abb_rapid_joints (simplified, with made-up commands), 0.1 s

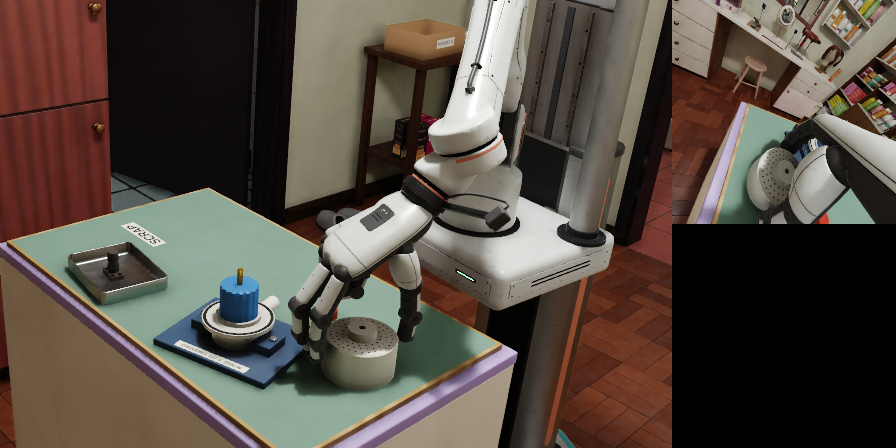R joints -37 12 116 -61 46 76, 560 260 59, -1 -1 -100, 96 -27 -1, 112, tips 21 0 177, 34 133 178, 9 133 178, -14 57 94, -30 55 85. Torso joints 460. Base. Camera 1233 981 671, -59 -69 -42, -78 62 8
MoveAbsJ [-36.9,11.6,115.8,-60.7,46.0,75.6], v10, fine, tool0;
g_MoveTo 111.6;
Set_thumb [20.8,0.0,176.5];
Set_index [33.9,132.6,178.0];
Set_middle [9.3,133.3,178.2];
Set_ring [-13.8,57.0,93.7];
Set_little [-30.1,55.3,84.6];
Set_torso [460.4];
Set_base [0.0,0.0,0.0];

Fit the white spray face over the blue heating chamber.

g_MoveTo 105.4;
Set_thumb [21.8,5.0,176.5];
Set_index [33.9,127.6,178.0];
Set_middle [9.3,128.3,178.2];
Set_ring [-14.0,57.0,93.5];
Set_little [-29.8,55.2,84.5];
Set_base [-0.1,0.0,0.0];
